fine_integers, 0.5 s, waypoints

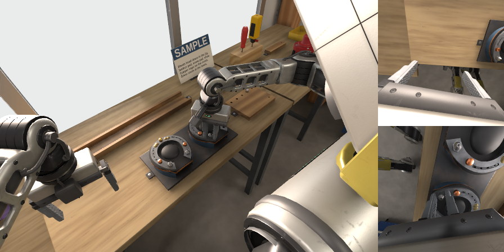R 417 -44 67, 0 0 -100, 82 57 0, 22. L 361 343 167, -1 0 -100, -3 -100 0, 110. Base. Camera 62 246 582, 60 -35 -72, -56 -83 -6
41738,-4390,6733,14470,27853,-48,2174,36068,34346,16686,-31410,498,80,11000,0,0,0

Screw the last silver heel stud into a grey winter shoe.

42286,-5364,9233,12926,28610,-13,2175,36152,34372,16826,-31399,276,9,11000,-7,-2,-3
